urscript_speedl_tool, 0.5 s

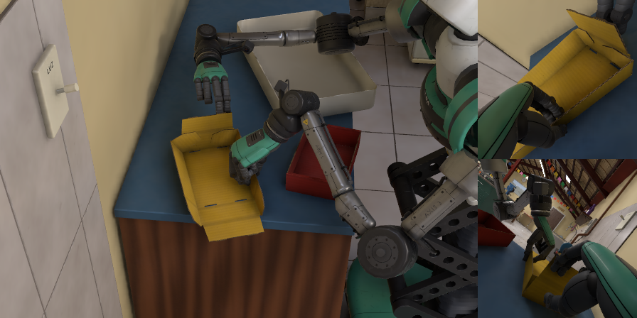R -44 912 1231, 9 74 -66, 10 -67 -74, 35, tips 15 22 124, 24 71 126, 7 72 125, -10 40 66, -21 39 59. L 14 962 1073, 1 100 0, 99 -1 15, 0, tips 15 -38 124, 23 -50 124, 5 -48 123, -10 -42 56, -22 -42 51. Base. Camera 981, 0 65 76, 100 1 0

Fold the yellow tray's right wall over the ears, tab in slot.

speedl(in_tool([-0.018, 0.069, -0.049, 0.65, 0.01, -0.04]), a=5) # right
rq_move(172) # right
set_thumb([0.000, 0.003, 0.000]) # right
set_index([0.000, -0.005, 0.000]) # right
set_middle([0.000, -0.002, 0.000]) # right
set_ring([0.000, 0.000, 0.000]) # right
set_little([0.000, 0.000, 0.000]) # right
speedl(in_tool([0.000, 0.000, 0.000, 0.00, 0.00, 0.00]), a=5) # left
rq_move(255) # left
set_thumb([0.000, 0.000, 0.000]) # left
set_index([0.000, 0.000, 0.000]) # left
set_middle([0.000, 0.000, 0.000]) # left
set_ring([0.000, 0.000, 0.000]) # left
set_little([0.000, 0.000, 0.000]) # left
set_base([0.000, 0.000, 0.000])
